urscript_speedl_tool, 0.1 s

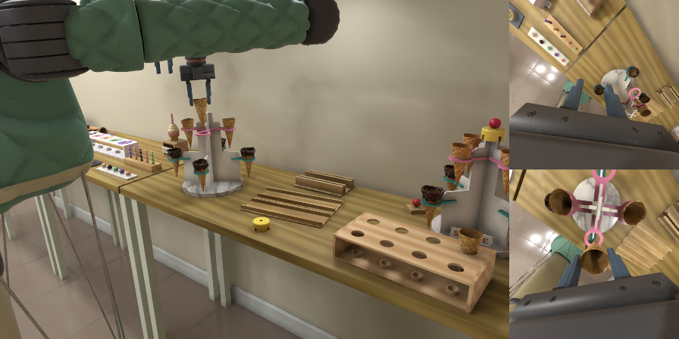R -194 215 1318, 1 100 1, 98 -1 22, 48. L -363 131 1588, -1 100 0, 99 1 -14, 39. Base. Camera 555, -1 33 94, 100 4 0

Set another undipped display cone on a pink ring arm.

speedl(in_tool([-0.002, -0.001, 0.035, 0.00, 0.00, 0.00]), a=5) # right
rq_move(151) # right
speedl(in_tool([0.000, 0.000, 0.000, 0.00, 0.00, 0.00]), a=5) # left
rq_move(165) # left
set_base([0.000, 0.000, 0.00])
